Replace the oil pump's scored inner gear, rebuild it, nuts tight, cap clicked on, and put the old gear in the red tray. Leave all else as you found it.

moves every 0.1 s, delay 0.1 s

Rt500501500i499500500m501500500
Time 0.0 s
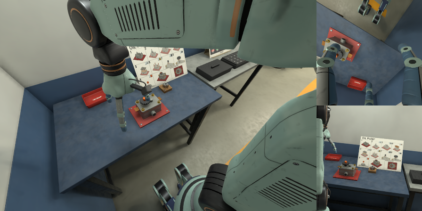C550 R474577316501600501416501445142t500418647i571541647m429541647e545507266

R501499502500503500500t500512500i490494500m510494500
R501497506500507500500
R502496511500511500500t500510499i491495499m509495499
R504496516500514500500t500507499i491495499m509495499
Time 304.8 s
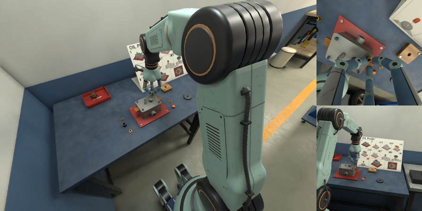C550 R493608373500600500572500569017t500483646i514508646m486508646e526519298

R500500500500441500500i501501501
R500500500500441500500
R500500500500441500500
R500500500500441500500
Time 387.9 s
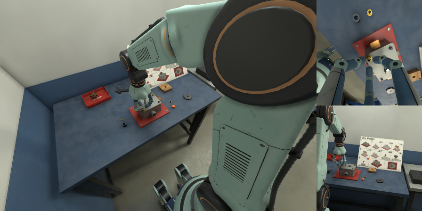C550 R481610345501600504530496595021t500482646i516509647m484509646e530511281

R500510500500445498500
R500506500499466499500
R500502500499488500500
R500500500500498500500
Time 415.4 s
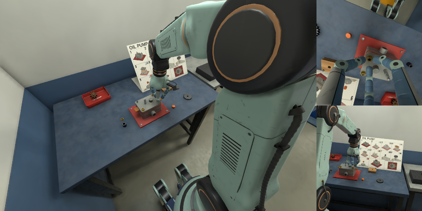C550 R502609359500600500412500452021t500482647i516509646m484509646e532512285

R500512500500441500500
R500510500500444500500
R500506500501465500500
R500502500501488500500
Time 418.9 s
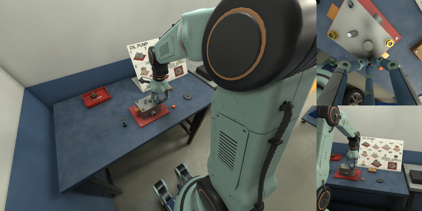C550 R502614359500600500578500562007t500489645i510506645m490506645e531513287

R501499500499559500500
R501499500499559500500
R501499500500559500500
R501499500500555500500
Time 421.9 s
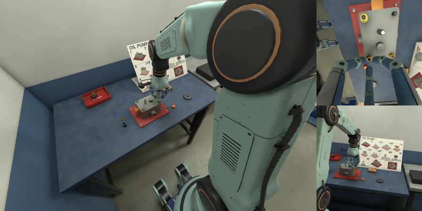C550 R502609359500600500494499600021t500482646i516509647m484509646e532512285

R500500500501441500500
R500500500501441500500
R500500500500441500500
R500500500500440500500
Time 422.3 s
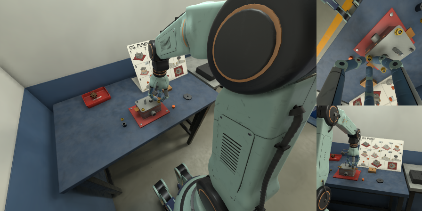C550 R502609359500600500425499567021t500482646i516509647m484509646e532512285

R500500500501441500500
R500500500501441500500
R500501500501440500500
R500505500501441500500
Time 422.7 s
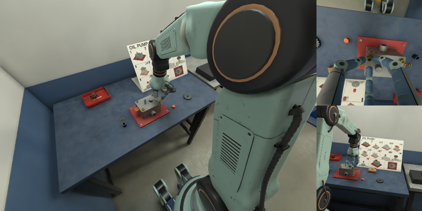C550 R502609359500600500401500483021t500482646i516509647m484509646e532512285

R500510500501441499500
R500512500500440499500
R500510500500445500500
R500506500500466500500
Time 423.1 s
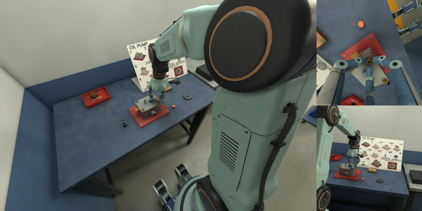C550 R502612359500600500462500408021t500482647i516509647m484509646e531513287

R500502499501488500500
hold
R500499500500500500500
hold
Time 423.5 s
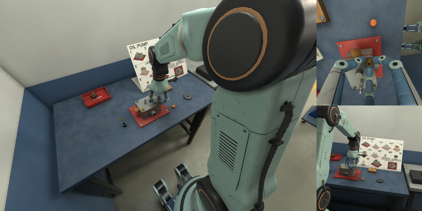C550 R502614359500600500491500400021t500482646i516509647m484509646e531513287

hold
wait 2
R500501500
hold
hold
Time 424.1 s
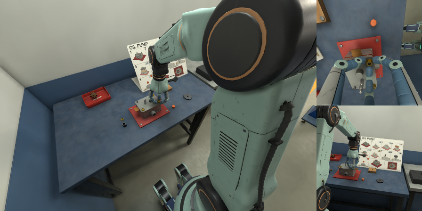C550 R502614359500600500491500400021t500482646i516509647m484509646e531513287

hold
R500500500500502500500t500505500i496497500m503498500
R500500500500507500500
R500500500500527500500t500505500i495497500m504498500
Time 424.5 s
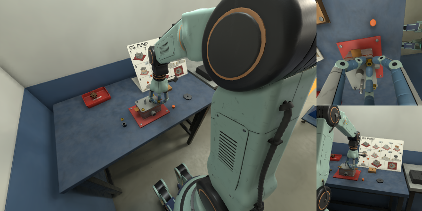C550 R502614359500600500489500401017t500484647i514508647m485508646e531513287

R500500500500548500500t500503500m504498500
R500500500500557500500t500505498i493497497m505497498
R500500500499559500500t500513493i482491489m515491490
R500501500499559500500t500519488i476487481m522487483
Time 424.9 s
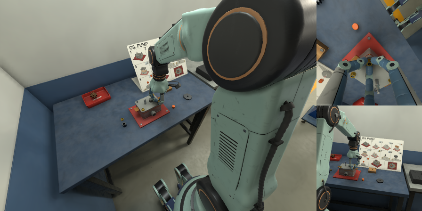C550 R502614359500600500428500431010t500487647i511506647m488507646e531513287

R500500500500560500500t500516491i480489486m519489487
R500500500500560500500m517489488
R500499500500558500500t500517489i480489485m520487485
R500499500499559500500t500518489i479489485m521487485
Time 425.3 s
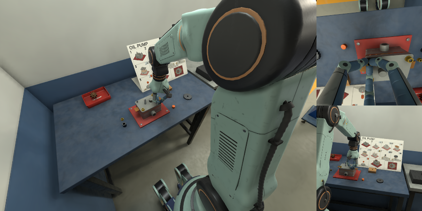C550 R502614359500600500401500513006t500489646i508504644m490506645e531513287

R500499501499559501500i479489484m521487484
R500499501500559500500t500519489i478488484m522486484
R500499500500559500500
R501499500500559500500i477488483
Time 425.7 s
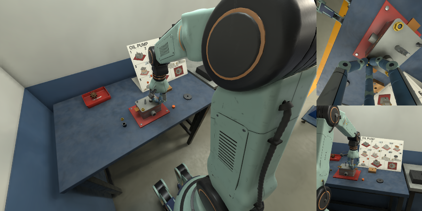C550 R502614359500600500448500586006t500489646i509504645m489506645e531513287

R501499501500559500500
R501500500499559500500
R501500500499559500500t500519489m521488485
R501499500500559500500
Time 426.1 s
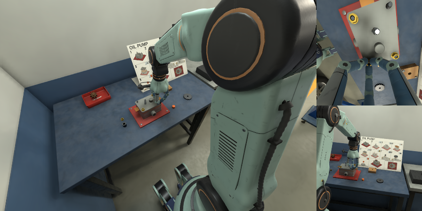C550 R502614359500600500534500594007t500488646i509504645m489505645e531513287

R501499499500559500500t500518489i478488484m521489486
R501500499500559500500
R501500499499559500500
R501499499499558500500
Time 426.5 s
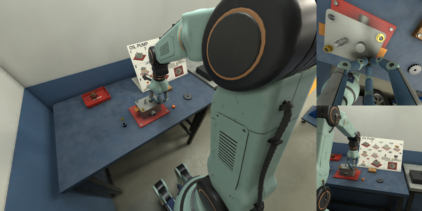C550 R502614359500600500595500533007t500488646i509505645m489505645e531513287

R501499499499559500500
R500499499500560500500
R500499499500555500500
R500499499500534500500t500517490m521490486
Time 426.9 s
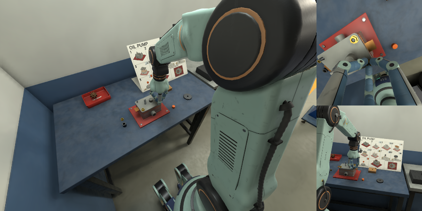C550 R502614359500600500586500448007t500488646i509505645m489505645e531513287

R500499499500512500500
R500499499500502500500
hold
hold
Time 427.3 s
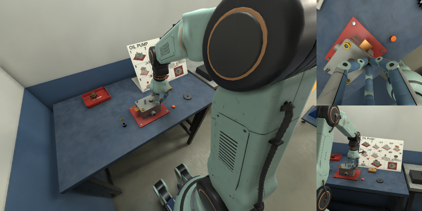C550 R502614359500600501573501432007t500488646i509505645m489505645e531513287

R500497500t500513492i483491488m516493490
R500494500500495500500t500505498i494497497m506497497
R499492500500475500500t500499500i501500500m499500500
R500491499500453500500t500497500i502501500m497501500
R500493499500443500500t500494501i506503501m495503501
